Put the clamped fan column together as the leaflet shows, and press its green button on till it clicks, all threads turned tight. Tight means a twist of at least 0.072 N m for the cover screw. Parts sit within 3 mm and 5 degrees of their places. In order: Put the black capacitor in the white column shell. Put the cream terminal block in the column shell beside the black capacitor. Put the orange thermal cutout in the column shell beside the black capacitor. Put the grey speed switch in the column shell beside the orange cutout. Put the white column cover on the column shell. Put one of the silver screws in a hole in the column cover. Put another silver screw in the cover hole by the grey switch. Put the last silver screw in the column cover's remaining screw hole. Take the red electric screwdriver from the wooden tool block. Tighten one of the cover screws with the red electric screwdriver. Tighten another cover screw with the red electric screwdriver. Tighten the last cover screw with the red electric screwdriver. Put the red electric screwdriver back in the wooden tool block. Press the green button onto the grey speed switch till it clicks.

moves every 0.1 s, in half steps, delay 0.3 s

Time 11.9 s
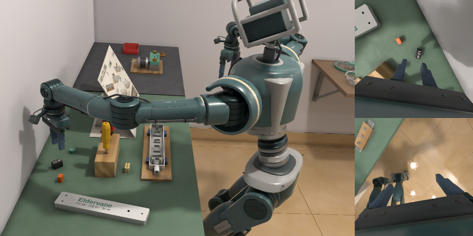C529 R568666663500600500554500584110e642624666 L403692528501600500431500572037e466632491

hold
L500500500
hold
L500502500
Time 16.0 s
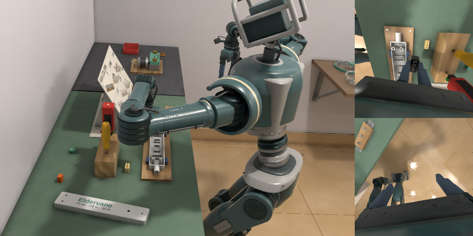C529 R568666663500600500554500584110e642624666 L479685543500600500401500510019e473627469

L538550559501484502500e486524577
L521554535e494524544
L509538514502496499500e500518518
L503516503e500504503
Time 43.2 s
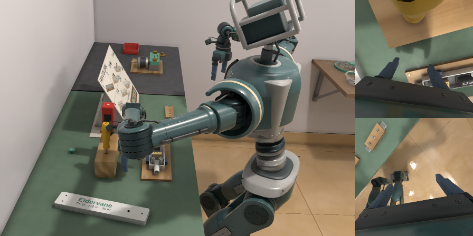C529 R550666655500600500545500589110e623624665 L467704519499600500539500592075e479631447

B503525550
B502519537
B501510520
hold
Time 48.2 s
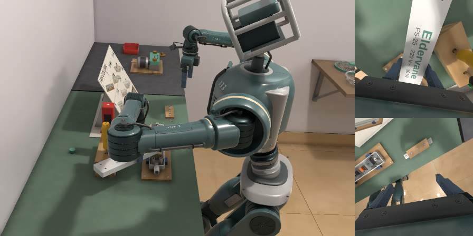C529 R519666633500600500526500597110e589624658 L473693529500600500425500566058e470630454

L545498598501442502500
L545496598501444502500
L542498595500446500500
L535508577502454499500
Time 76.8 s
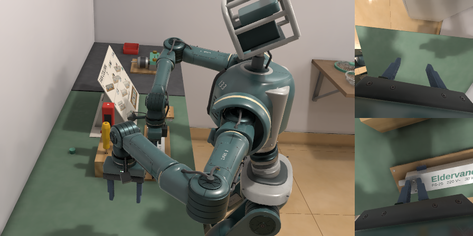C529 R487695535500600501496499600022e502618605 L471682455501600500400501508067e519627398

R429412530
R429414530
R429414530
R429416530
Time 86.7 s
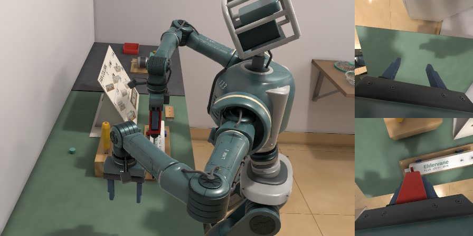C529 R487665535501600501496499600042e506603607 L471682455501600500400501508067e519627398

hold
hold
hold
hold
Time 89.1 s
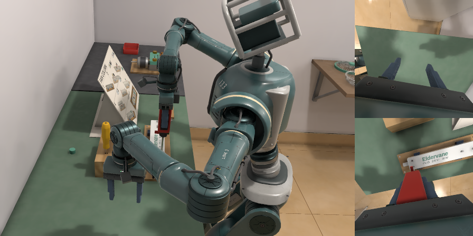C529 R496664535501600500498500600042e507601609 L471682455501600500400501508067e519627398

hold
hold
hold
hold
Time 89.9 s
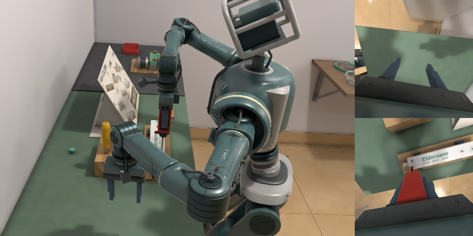C529 R496664535501600500498500600042e507601609 L471682455501600500400501508067e519627398

hold
R498510501
hold
hold
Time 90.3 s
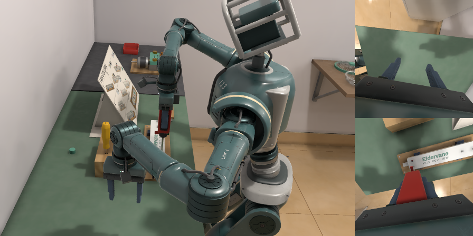C529 R496665535501600500498500600042e507601609 L471682455501600500400501508067e519627398

hold
hold
R498510501
hold
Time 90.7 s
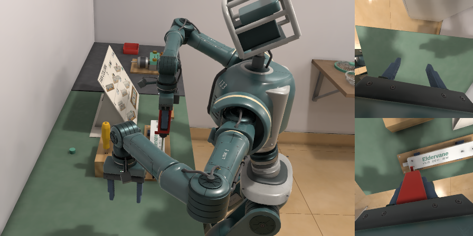C529 R496665535501600500498500600042e507602609 L471682455501600500400501508067e519627398

hold
hold
R498510501
hold
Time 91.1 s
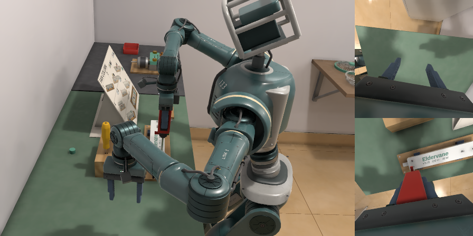C529 R496665535501600500498500600042e507602609 L471682455501600500400501508067e519627398

R498510501
hold
R498510501
hold
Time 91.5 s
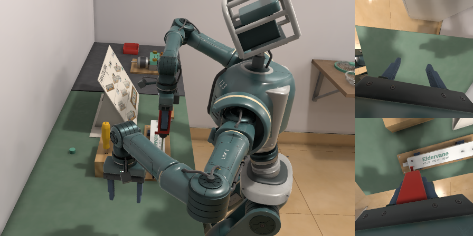C529 R496665535501600500498500600042e507602609 L471682455501600500400501508067e519627398

R498510501
hold
R498510501
hold
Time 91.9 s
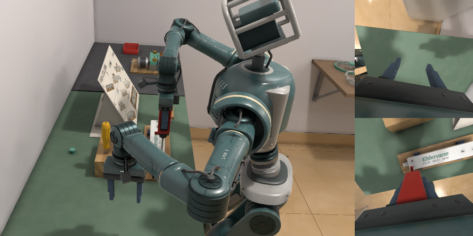C529 R496665535501600500498500600042e507602609 L471682455501600500400501508067e519627398

R498510501
hold
R498510501
hold
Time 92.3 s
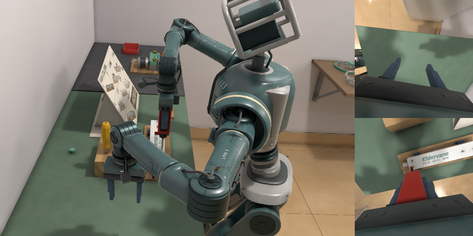C529 R496665535501600500498500600042e507602609 L471682455501600500400501508067e519627398

hold
hold
hold
hold
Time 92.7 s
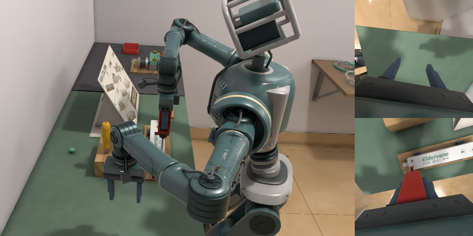C529 R496665535501600501497499600042e506602608 L471682455501600500400501508067e519627398

hold
hold
R498512501
hold
hold
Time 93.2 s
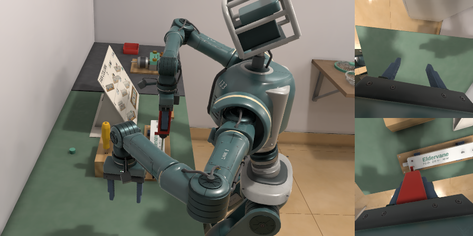C529 R496665535501600501497499600042e506602609 L471682455501600500400501508067e519627398

R498484507
R497460518
R493452555
R493470589
R490492610
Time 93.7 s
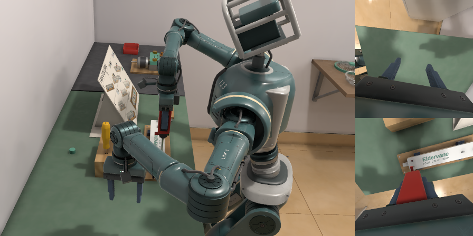C529 R496665535501600500498500600042e507602609 L471682455501600500400501508067e519627398

R488498614502500499500e557514588
R489498613e562514581
R489496613e567518577
R489496613502498499500e567518569
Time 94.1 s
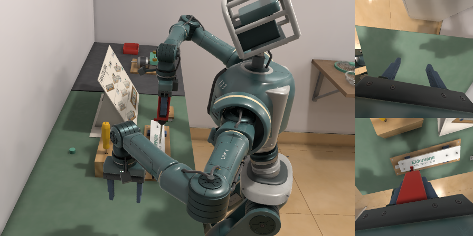C529 R493659554501600500499500600042e517602628 L471682455501600500400501508067e519627398

R489498613e568518560
R491496611502500499500e567520553
R491500609e563522544
R492510587e550518532
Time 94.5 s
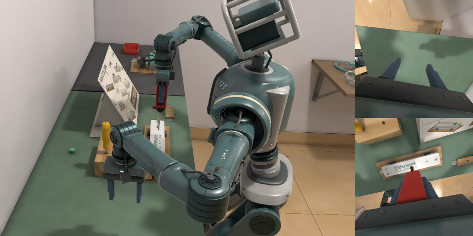C529 R491659578502600501498499600042e531606643 L471682455501600500400501508067e519627398

R493518560
R496514529
R498504510
R500498500
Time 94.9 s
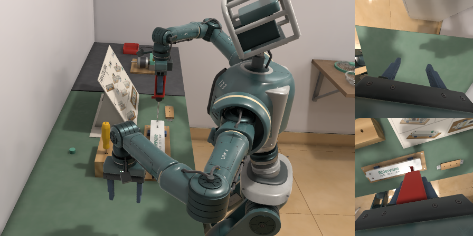C529 R490660598502600501498499600042e542610650 L471682455501600500400501508067e519627398

hold
hold
R502504499
R503510497
R504514499
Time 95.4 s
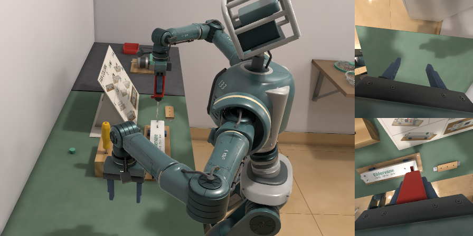C529 R489661600502600501498499600042e543611651 L471682455501600500400501508067e519627398

R503512500
R502512499
R500512500
R500512500
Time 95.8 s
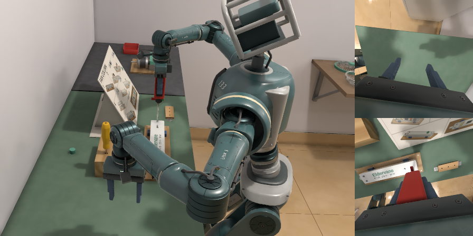C529 R490664600503600501498499600042e543612651 L471682455501600500400501508067e519627398

hold
hold
hold
hold
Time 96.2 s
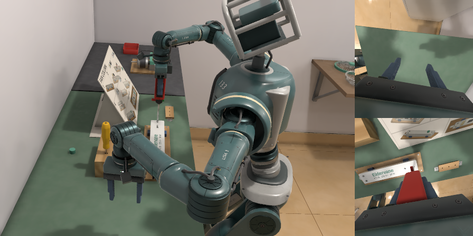C529 R490664600502600501498499600042e543612651 L471682455501600500400501508067e519627398

hold
hold
hold
hold
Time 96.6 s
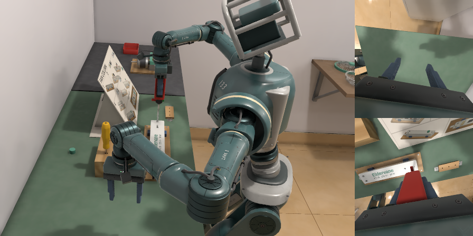C529 R490664600502600501498499600042e543612651 L471682455501600500400501508067e519627398

hold
hold
R498512501
hold
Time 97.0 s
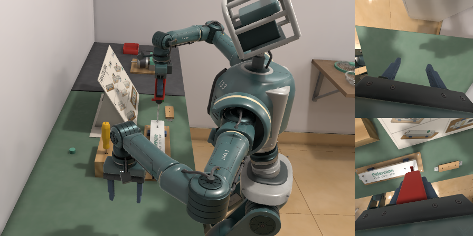C529 R490664600502600501498499600042e543612651 L471682455501600500400501508067e519627398

hold
R498510501500500500500
hold
R500512500
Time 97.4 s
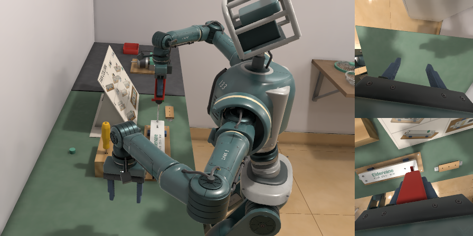C529 R490665600503600501498499600042e543612651 L471682455501600500400501508067e519627398

hold
hold
hold
hold
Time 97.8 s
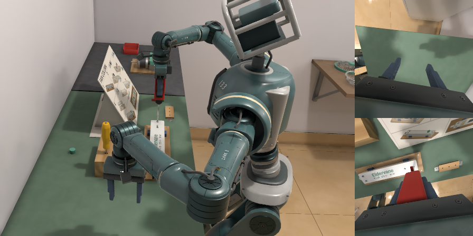C529 R490665600503600501498499600042e543612651 L471682455501600500400501508067e519627398

hold
hold
hold
R500512503
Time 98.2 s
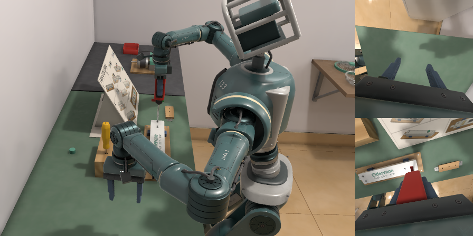C529 R490665600503600501498499600042e543613651 L471682455501600500400501508067e519627398

hold
hold
hold
hold
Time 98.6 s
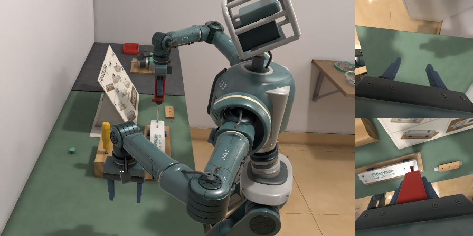C529 R490665600503600501498499600042e543613651 L471682455501600500400501508067e519627398

R500512500
hold
hold
hold
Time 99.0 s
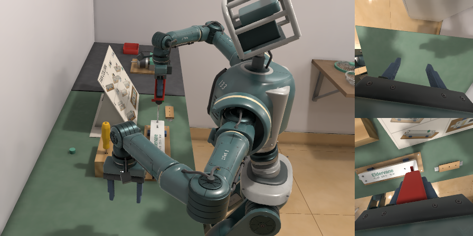C529 R490665600503600501498499600042e543613651 L471682455501600500400501508067e519627398

hold
hold
hold
hold
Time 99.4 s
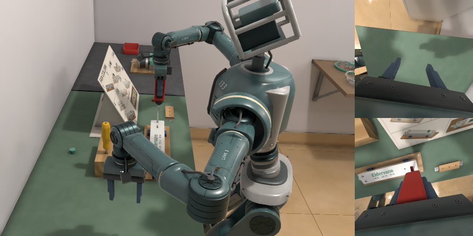C529 R490665600503600501498499600042e543613651 L471682455501600500400501508067e519627398

hold
hold
R498512501
hold
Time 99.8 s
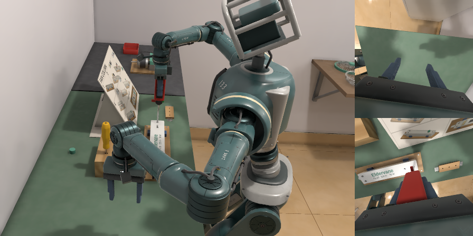C529 R490665600503600501497499600042e543613651 L471682455501600500400501508067e519627398

hold
hold
R501512502
hold
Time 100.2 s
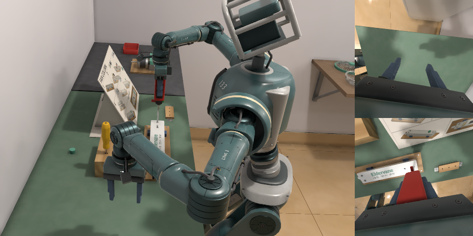C529 R490665600503600501495499600042e542613651 L471682455501600500400501508067e519627398

hold
R496484498
R490458490
R462448461
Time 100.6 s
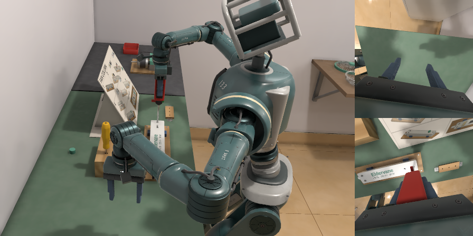C529 R490665600503600501496499600042e543613651 L471682455501600500400501508067e519627398

R434442430500504503500
R423464413e411468433
R417488418e413480426
R418492420e419486421
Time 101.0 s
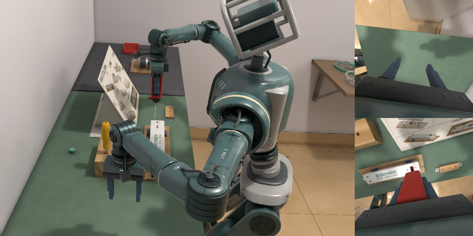C529 R483658593503600501498499600042e534609645 L471681455501600500400501508067e519627398

R420490416e424492415
R420490416e430494410
R420490416497500500500e435498403
R420490419e443500397
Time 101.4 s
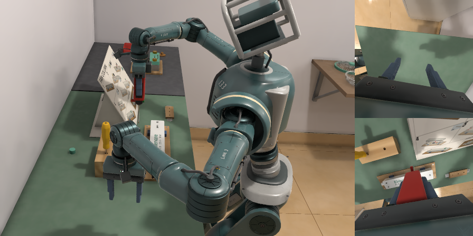C529 R466656576503600501498499600042e517606629 L471682455501600500400501508067e519627398

R424494420e449506391
R439510439e463510411
R461524459
R480522483
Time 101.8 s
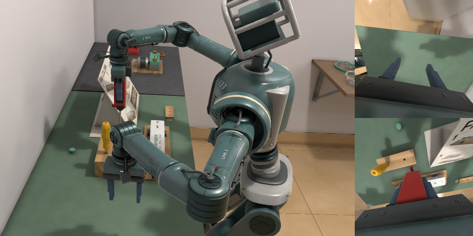C529 R450655559504600500499500600042e505606607 L471682455501600500400501508067e519627398

hold
hold
hold
R500508500
